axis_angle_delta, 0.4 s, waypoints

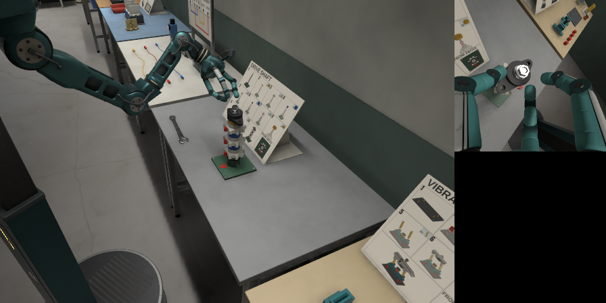R 536 -303 302, -25 -72 -65, -97 21 14, 39, tips 0 -49 153, 24 14 153, -6 3 153. Base. Camera -288 -869 839, 65 44 -62, 57 -82 1

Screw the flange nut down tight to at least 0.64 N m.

position: 0.5 1.6 0.7; rotation: 0.16 0.58 -0.80 0.1; gripper: 3.8; thumb: 0.0 0.2 0.0; index: 0.0 0.0 0.0; middle: -0.1 0.0 0.0
base: 0.0 0.0 0.0
